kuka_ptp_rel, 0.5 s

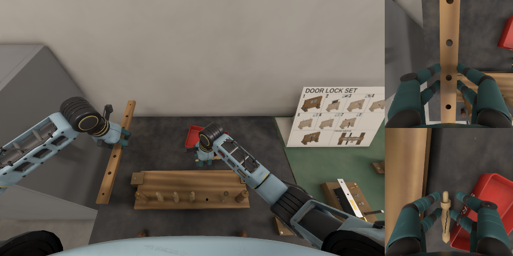R joints 20 9 -43 84 23 -86 30, 430 -38 51, 5 12 -99, 98 20 7, 25, tips 19 -21 131, 19 20 131, -19 8 127, -19 -20 131. L joints 20 60 -32 123 54 -89 134, 424 270 209, 21 -1 -98, 0 -100 1, 23, tips 19 20 131, 19 -20 130, -19 -20 130, -19 19 131. Torso joints 823. Base. Head 0 55. Camera 126 2 732, 57 0 -82, 0 -100 0

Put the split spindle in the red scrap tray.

R: PTP_REL {A1 0.28, A2 0.37, A3 0.53, A4 3.26, A5 0.44, A6 -3.18, A7 0.74}
R: GRIP(25.1)
L: GRIP(8.5)
